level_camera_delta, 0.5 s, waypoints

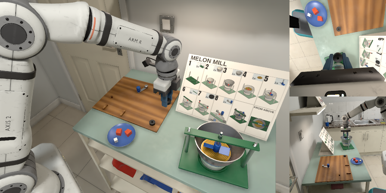R 48 469 494, 0 100 1, 56 -1 83, 29. Base. Camera 693, -6 66 75, 100 8 0

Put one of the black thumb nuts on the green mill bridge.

R551519412499449499472 B500500500
